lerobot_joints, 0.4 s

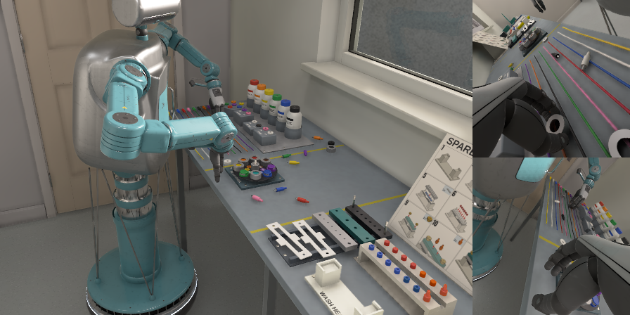R joints 67 84 -72 126 110 -58 -59, 340 -267 72, 0 0 -100, 0 100 0, 42, tips 15 18 124, 24 75 125, 7 75 125. L joints 80 95 -102 131 96 -34 -43, 314 302 18, 0 0 -100, -42 91 0, 29, tips 15 -23 124, 24 -66 125, 6 -68 125. Torso joints 264. Base. Camera 388 -1457 725, 1 89 -45, 100 0 1
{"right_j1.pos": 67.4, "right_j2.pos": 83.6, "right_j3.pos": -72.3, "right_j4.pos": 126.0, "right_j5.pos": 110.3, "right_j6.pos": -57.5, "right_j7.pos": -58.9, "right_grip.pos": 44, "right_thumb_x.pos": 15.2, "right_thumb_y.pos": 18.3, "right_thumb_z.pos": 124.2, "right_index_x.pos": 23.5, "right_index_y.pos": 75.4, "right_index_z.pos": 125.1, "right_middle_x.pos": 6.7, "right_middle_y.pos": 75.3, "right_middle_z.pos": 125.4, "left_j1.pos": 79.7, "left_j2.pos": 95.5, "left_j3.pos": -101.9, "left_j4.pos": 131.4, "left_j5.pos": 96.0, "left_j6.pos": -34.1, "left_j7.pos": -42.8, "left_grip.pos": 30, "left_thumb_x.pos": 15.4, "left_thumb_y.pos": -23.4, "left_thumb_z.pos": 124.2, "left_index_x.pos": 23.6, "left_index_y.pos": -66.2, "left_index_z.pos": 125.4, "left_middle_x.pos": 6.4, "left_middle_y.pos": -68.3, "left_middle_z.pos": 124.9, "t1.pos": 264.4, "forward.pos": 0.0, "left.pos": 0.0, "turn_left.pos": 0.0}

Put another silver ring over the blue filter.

{"right_j1.pos": 67.4, "right_j2.pos": 83.7, "right_j3.pos": -72.3, "right_j4.pos": 126.0, "right_j5.pos": 110.4, "right_j6.pos": -57.5, "right_j7.pos": -59.0, "right_grip.pos": 44, "right_thumb_x.pos": 15.2, "right_thumb_y.pos": 18.5, "right_thumb_z.pos": 124.2, "right_index_x.pos": 23.6, "right_index_y.pos": 75.2, "right_index_z.pos": 125.1, "right_middle_x.pos": 6.7, "right_middle_y.pos": 75.5, "right_middle_z.pos": 124.7, "left_j1.pos": 80.4, "left_j2.pos": 96.3, "left_j3.pos": -100.5, "left_j4.pos": 132.4, "left_j5.pos": 96.6, "left_j6.pos": -35.8, "left_j7.pos": -42.0, "left_grip.pos": 14, "left_thumb_x.pos": 16.3, "left_thumb_y.pos": -35.3, "left_thumb_z.pos": 121.6, "left_index_x.pos": 22.6, "left_index_y.pos": -59.2, "left_index_z.pos": 123.4, "left_middle_x.pos": 6.3, "left_middle_y.pos": -63.3, "left_middle_z.pos": 123.1, "t1.pos": 264.4, "forward.pos": 0.0, "left.pos": 0.0, "turn_left.pos": 0.0}
